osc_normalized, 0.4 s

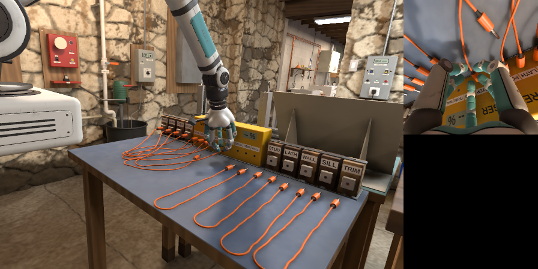R 688 -8 822, 24 0 -97, 96 12 24, 30, tips 0 -22 146, 21 -7 147, 13 18 147, -13 20 147, -21 -7 146. Base. Camera 4 -519 1074, 72 65 -24, 68 -74 6

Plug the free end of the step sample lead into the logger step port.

[-0.024, 0.006, -0.126, 0.017, -0.048, -0.075, 0.82, 0.000, 0.041, 0.000, -0.043, 0.014, 0.002, -0.022, -0.030, 0.001, 0.023, -0.043, -0.002, 0.034, 0.006, -0.001, 0.000, 0.000, 0.000]
